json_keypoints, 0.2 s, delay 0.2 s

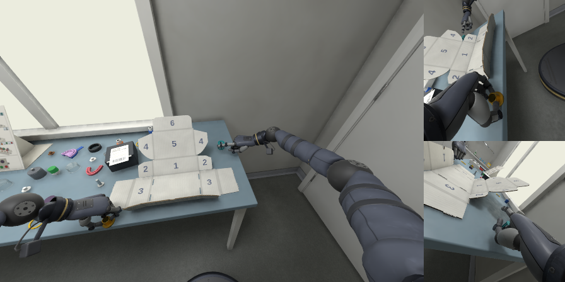R 650 -178 8, 10 36 -93, 23 90 37, 0, tips 30 83 86, 27 143 97, 5 41 64, -10 37 59, -21 38 55. L 367 337 10, -1 2 -100, -48 87 3, 10, tips 18 -28 107, 18 -63 108, 6 -43 69, -10 -40 61, -21 -40 55. Base. Camera 134 -9 551, 76 -8 -65, -10 -99 0
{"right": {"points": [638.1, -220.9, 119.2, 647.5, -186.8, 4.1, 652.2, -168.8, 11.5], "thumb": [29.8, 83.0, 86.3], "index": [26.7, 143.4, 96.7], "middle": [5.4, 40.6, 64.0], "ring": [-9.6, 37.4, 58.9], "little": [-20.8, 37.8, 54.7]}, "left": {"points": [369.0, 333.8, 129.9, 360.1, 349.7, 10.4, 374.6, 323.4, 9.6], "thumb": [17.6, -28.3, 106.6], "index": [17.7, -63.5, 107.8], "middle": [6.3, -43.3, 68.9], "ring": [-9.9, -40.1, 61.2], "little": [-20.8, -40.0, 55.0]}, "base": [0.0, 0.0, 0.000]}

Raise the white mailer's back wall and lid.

{"right": {"points": [638.0, -221.0, 119.0, 647.5, -186.8, 3.9, 652.2, -168.9, 11.4], "thumb": [29.8, 83.1, 85.9], "index": [26.8, 143.4, 96.8], "middle": [5.5, 40.6, 64.0], "ring": [-9.8, 37.7, 59.4], "little": [-20.6, 38.0, 55.7]}, "left": {"points": [381.9, 337.1, 129.9, 375.4, 348.5, 10.2, 385.1, 331.0, 9.7], "thumb": [18.0, -31.9, 104.4], "index": [18.8, -56.1, 104.5], "middle": [6.3, -43.3, 64.1], "ring": [-9.8, -41.3, 56.5], "little": [-21.2, -41.0, 52.0]}}
